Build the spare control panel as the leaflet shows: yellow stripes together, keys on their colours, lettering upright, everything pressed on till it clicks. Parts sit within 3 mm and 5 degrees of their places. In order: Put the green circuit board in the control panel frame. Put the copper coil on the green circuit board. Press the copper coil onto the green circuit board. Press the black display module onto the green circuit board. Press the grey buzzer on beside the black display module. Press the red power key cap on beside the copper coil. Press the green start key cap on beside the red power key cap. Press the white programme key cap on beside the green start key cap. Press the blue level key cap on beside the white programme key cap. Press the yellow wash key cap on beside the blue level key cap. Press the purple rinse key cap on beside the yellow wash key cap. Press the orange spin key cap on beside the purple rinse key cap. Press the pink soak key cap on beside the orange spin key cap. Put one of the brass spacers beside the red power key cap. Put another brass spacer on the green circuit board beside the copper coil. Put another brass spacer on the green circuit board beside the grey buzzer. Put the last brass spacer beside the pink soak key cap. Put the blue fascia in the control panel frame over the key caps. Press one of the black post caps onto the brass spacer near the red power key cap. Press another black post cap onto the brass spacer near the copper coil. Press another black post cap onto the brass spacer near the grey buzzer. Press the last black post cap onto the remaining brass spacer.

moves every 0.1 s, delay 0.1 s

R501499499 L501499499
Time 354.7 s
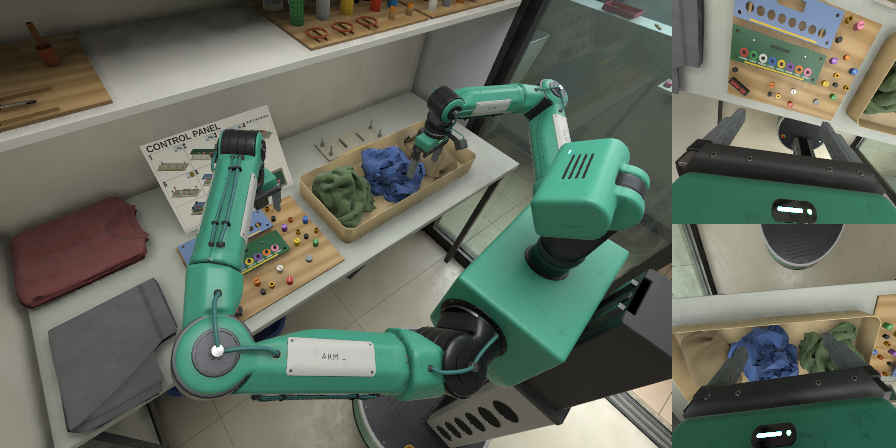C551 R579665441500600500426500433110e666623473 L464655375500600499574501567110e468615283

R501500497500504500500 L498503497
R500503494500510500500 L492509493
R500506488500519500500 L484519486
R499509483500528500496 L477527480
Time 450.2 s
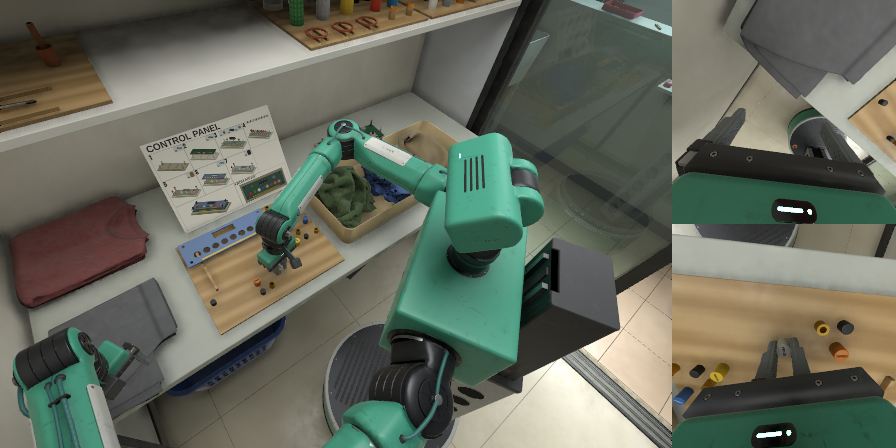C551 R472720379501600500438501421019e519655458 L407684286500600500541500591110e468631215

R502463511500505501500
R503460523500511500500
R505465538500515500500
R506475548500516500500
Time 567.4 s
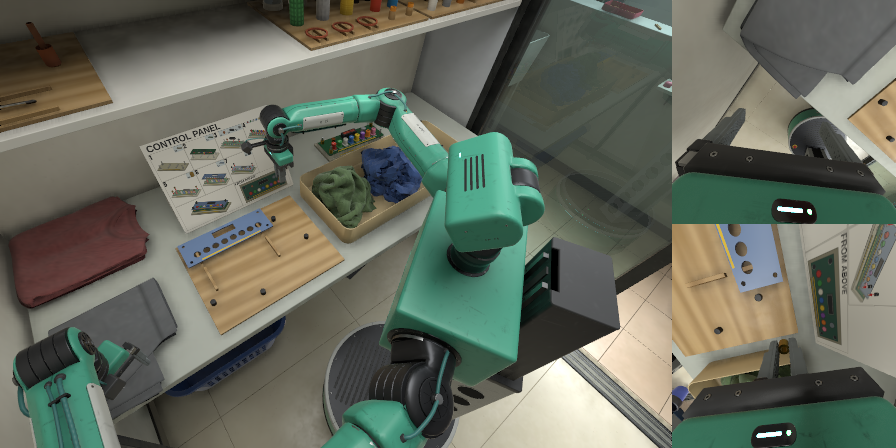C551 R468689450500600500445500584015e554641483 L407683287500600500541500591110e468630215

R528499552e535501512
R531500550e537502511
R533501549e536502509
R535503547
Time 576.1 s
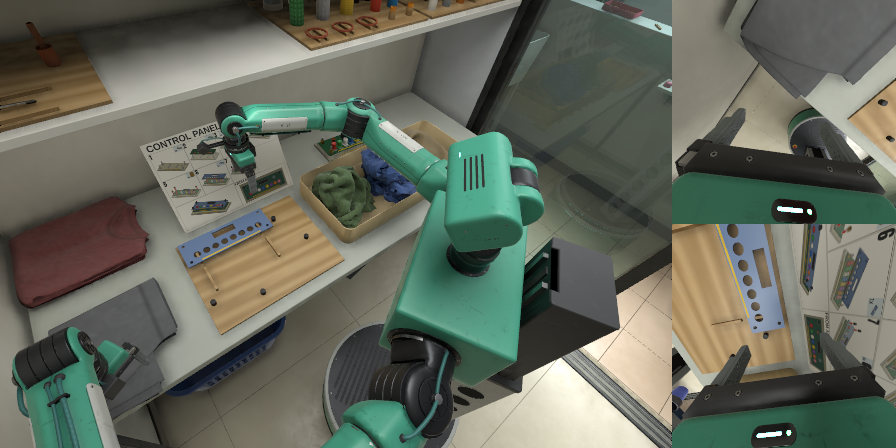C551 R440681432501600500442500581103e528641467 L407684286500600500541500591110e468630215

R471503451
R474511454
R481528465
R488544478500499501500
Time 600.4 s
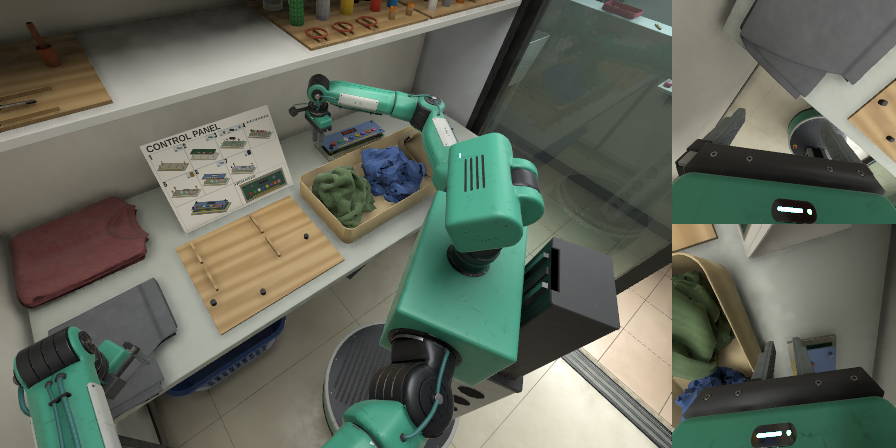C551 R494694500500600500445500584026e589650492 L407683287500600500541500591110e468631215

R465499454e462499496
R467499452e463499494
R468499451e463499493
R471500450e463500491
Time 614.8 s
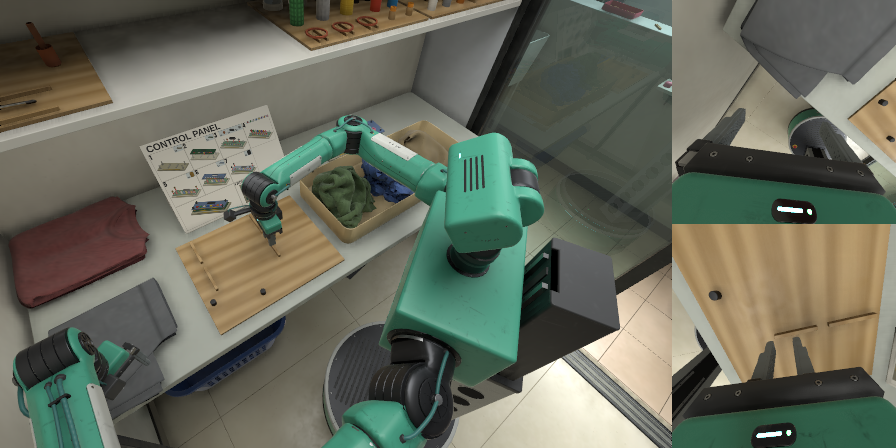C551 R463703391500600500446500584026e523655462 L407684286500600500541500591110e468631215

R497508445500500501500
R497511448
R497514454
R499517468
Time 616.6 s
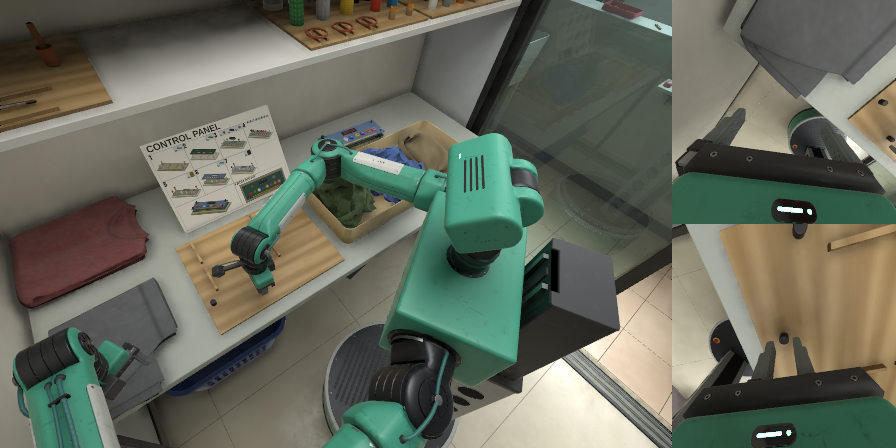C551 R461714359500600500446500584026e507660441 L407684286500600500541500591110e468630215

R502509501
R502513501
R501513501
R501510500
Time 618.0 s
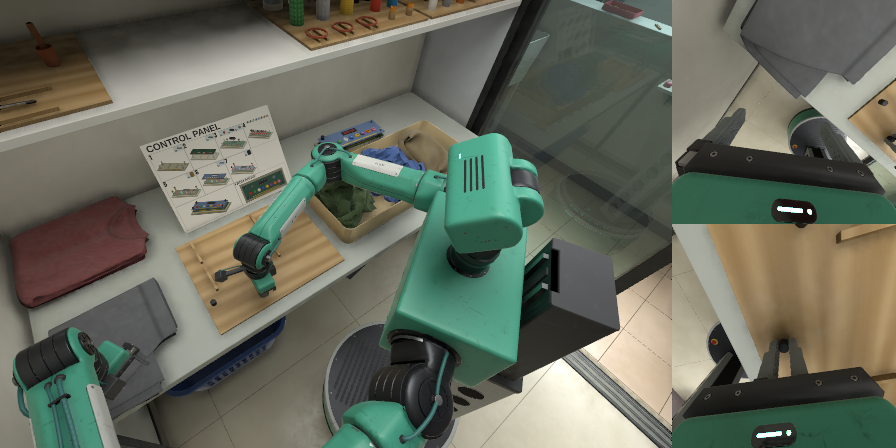C551 R461720360500600500446500584015e508663441 L407684286500600500541500591110e468630215

R501474501
R501459505
R500452512
R498455526
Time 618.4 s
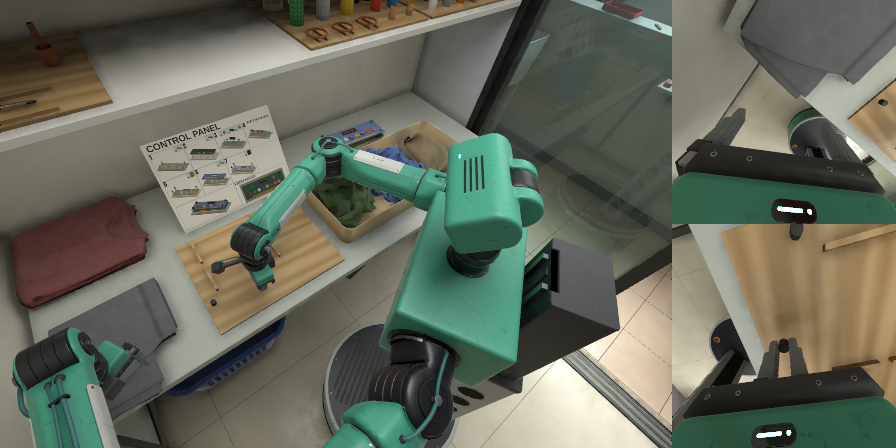C551 R461708361500600500446500584015e508659441 L407684286500600500541500591110e468631215

R497465539
R496480550
R495491556
R495497558
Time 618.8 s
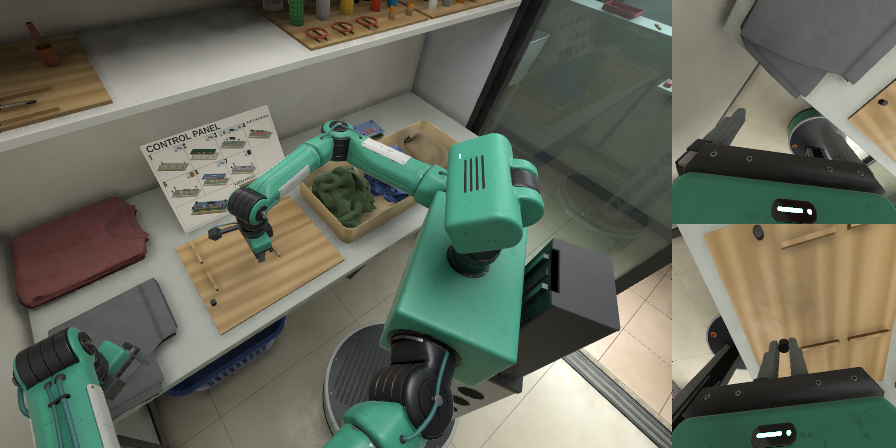C551 R459696378500600500446500584015e513651451 L407683286500600500541500591110e468630215

R495499557
R495500557
R496500557
R498499558
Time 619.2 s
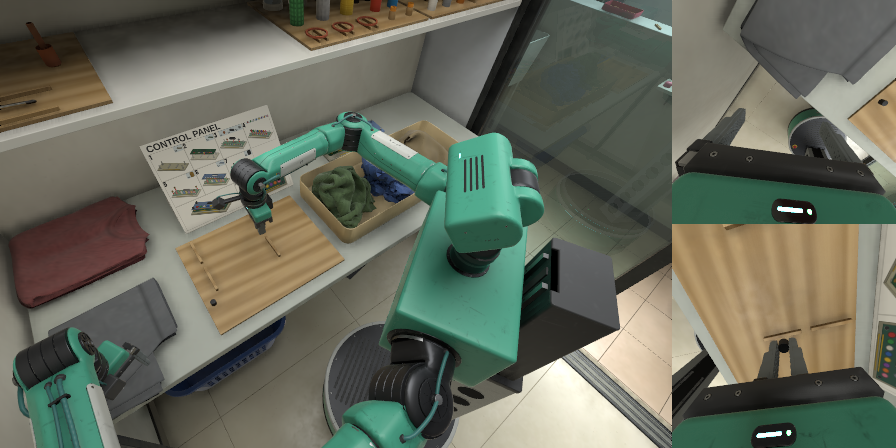C551 R457696399500600500446500584015e524651463 L407684286500600500541500591110e468631215

R500499558
R503499558
R505500558
R508500557
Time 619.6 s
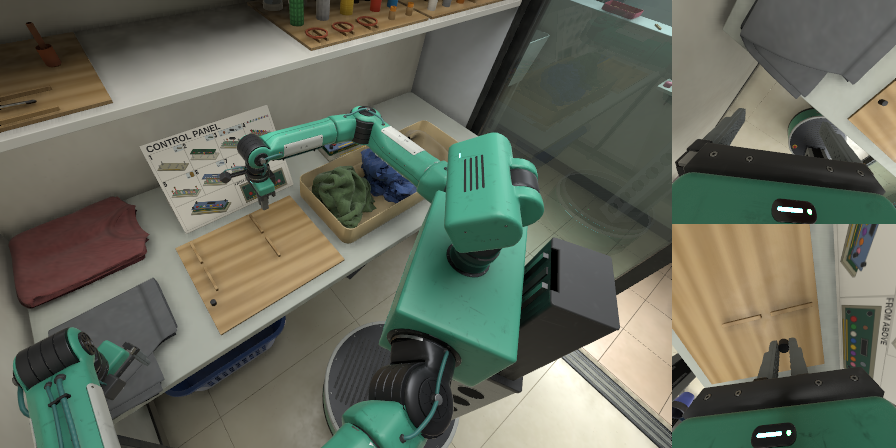C551 R456696426500600500446500584015e535651472 L407684286500600500541500591110e468631215

R510499556
R514499556
R517499555
R521499554
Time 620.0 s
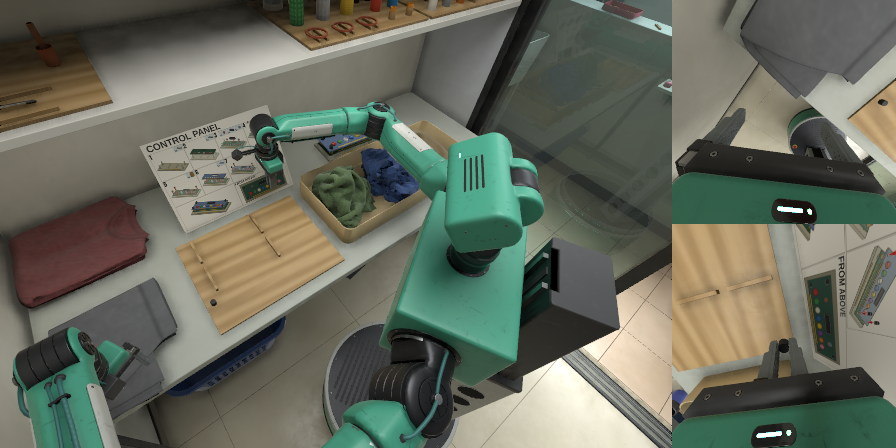C551 R460696449500600500446500584015e546651480 L407684286500600500541500591110e468631215

R524499553
R527500551
R529500550e532497512
R531500549
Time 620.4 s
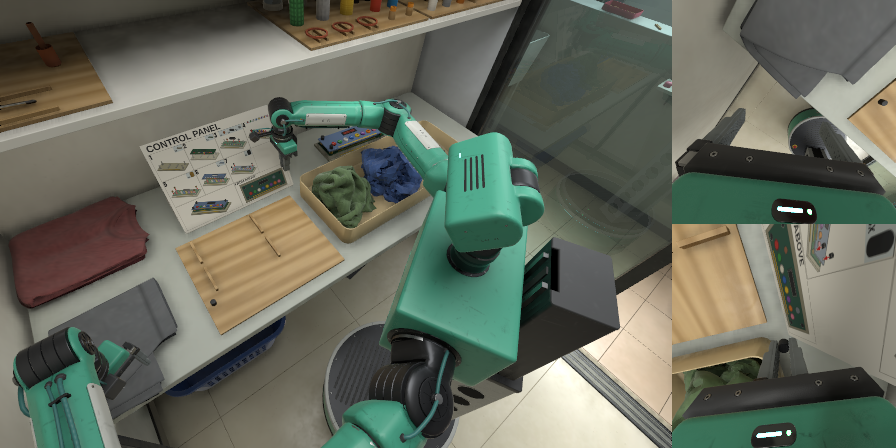C551 R470696471500600500446500584015e560652486 L407683287500600500541500591110e468631215

R532500548
R534501546
R535501545
R537501545
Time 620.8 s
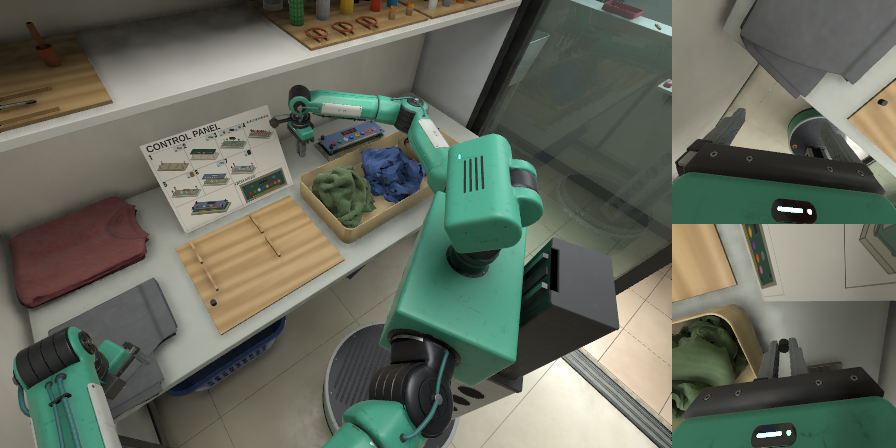C551 R483697491500600500446500584015e575651490 L407683287500600500541500591110e468631215

R538502544
R539502542
R539502541
R540502541e527496501
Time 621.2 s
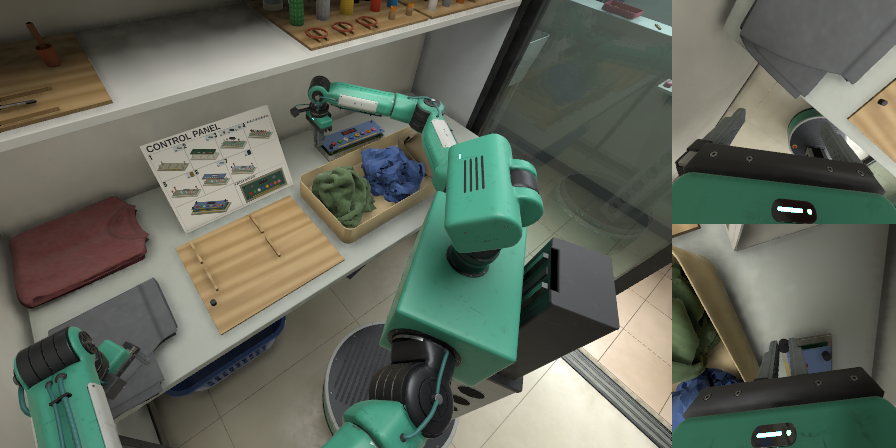C551 R497698508500600500446500584015e589652492 L407683287500600500541500591110e468631215

R541502540
R541501540
R541502540
R541502540
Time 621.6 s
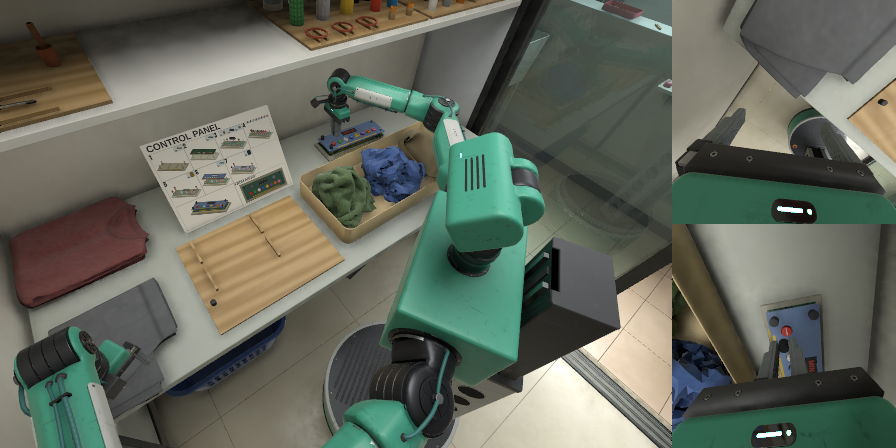C551 R515699527500600500446500584015e601651492 L407683287500600500541500591110e468631215

R541502540
R541502540
R540502540
R540502540
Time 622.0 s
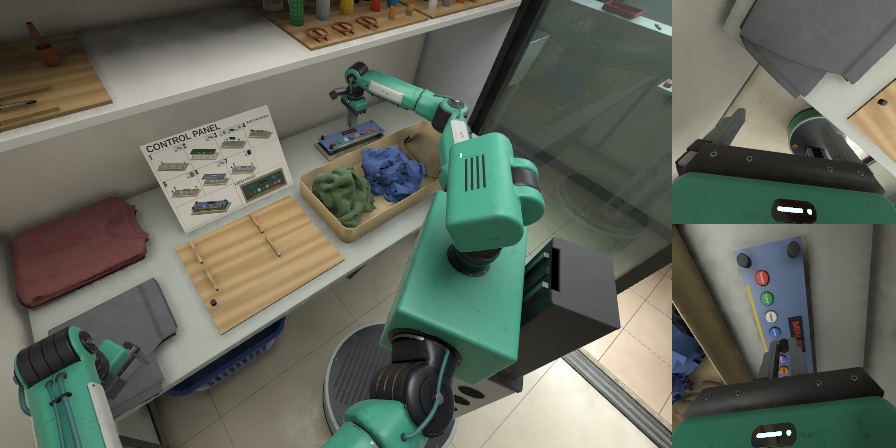C551 R532701544500600500446500584015e608651491 L407683287500600500541500591110e468631215

R540501540
R540501539
R538502536
R530503528
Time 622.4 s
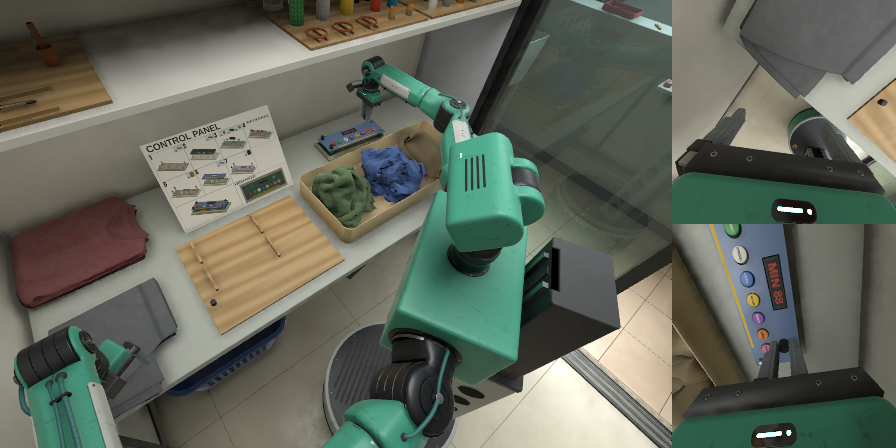C551 R548702561499600500446500584015e610652491 L407683287500600500541500591110e468631215

R520503519
R509502509
hold
hold
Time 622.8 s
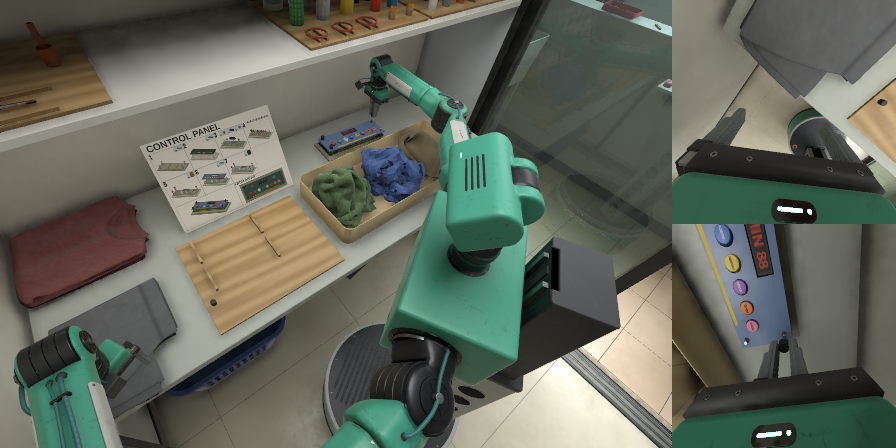C551 R555703569500600500446500584015e608652491 L407683287500600500541500591110e468631215

hold
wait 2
R500498498
R499498497
hold
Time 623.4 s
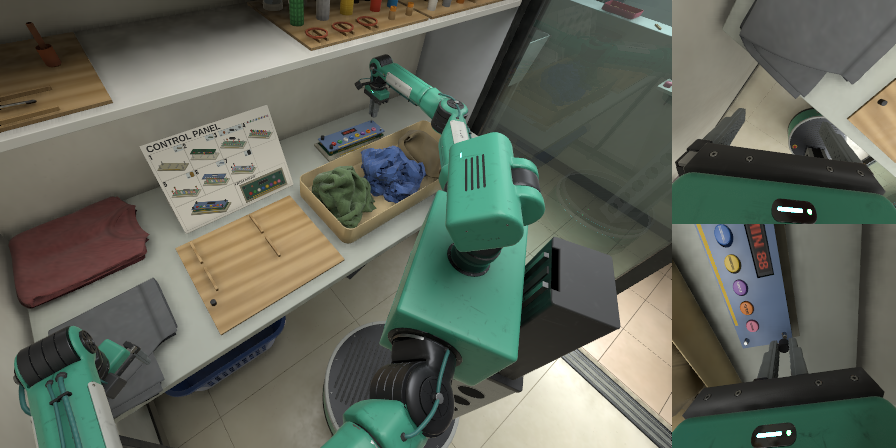C551 R555703569500600500446500584015e608652491 L407683287500600500541500591110e468631215

hold
hold
R501503500
R501508501
R501510501
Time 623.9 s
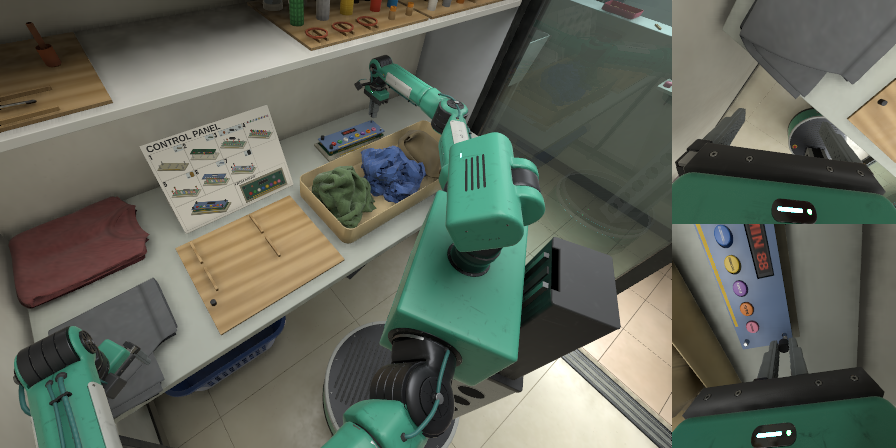C551 R555704569500600500446500584015e608652491 L407683287500600500541500591110e468631215

R501509500
R501507499
R501506499500500500500
R500506499
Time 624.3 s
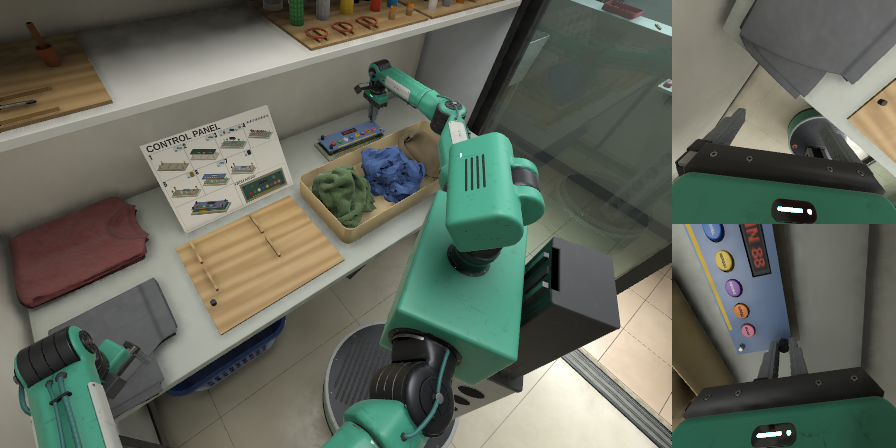C551 R555709569500600500446500584015e608653491 L407683287500600500541500591110e468631215

R500508498
R501508498
R501506499
R501506499
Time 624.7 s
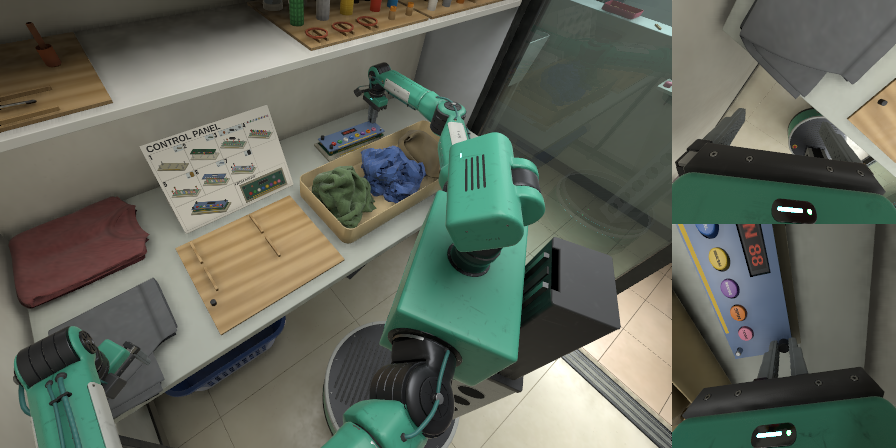C551 R555711569500600500446500584015e608654491 L407683287500600500541500591110e468631215

R500508499
hold
hold
R501505499
R501502499
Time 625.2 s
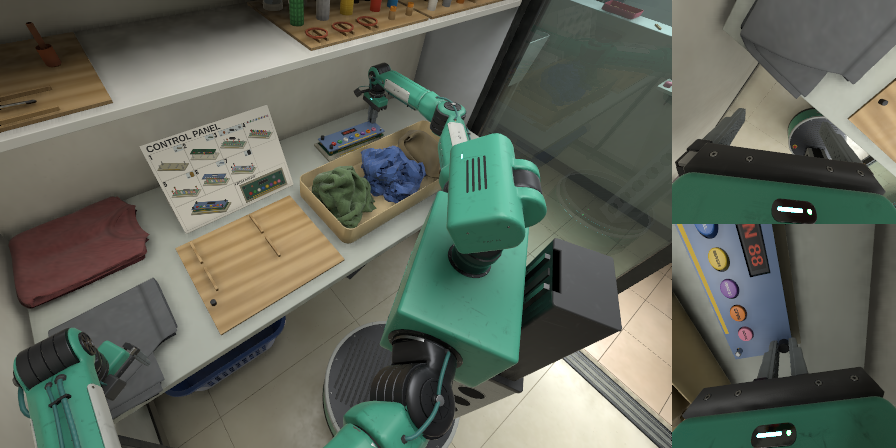C551 R555711569500600501446499584015e607654491 L407684286500600500541500591110e468631215

R501499499
R501496499
hold
hold
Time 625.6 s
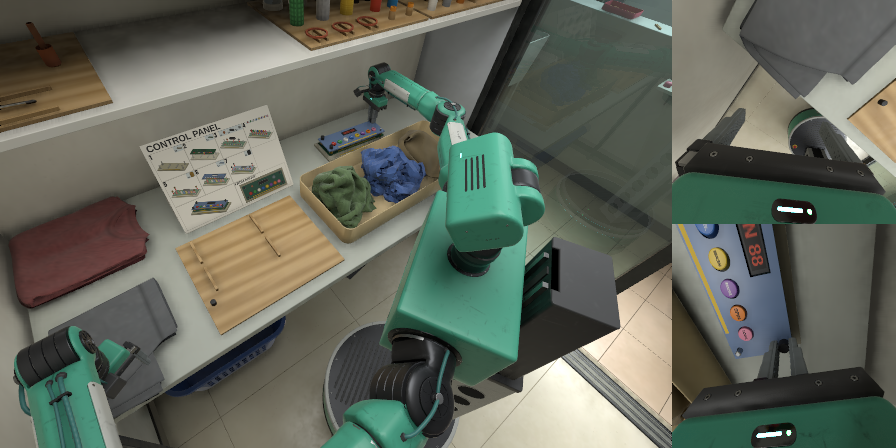C551 R555711569500600500446500584015e607654491 L407683287500600500541500591110e468631215

hold
R500498499
R500500499500500500511
hold
hold
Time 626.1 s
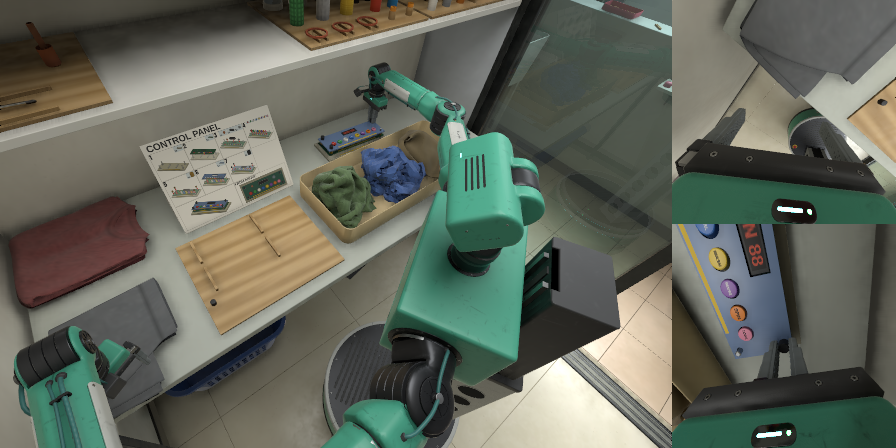C551 R555711569500600500446500584021e607654491 L407683287500600500541500591110e468631215

hold
R501497498
R501487498
R499475497
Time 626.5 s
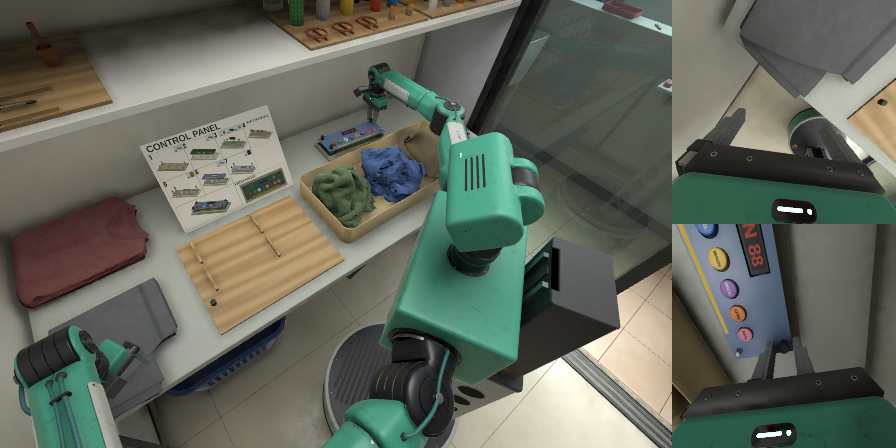C551 R555711569500600500446500584026e607654491 L407683287500600500541500591110e468631215

R493463490e501489501
R486459481e503489501
R476467470e504493499
R468481461e503498499
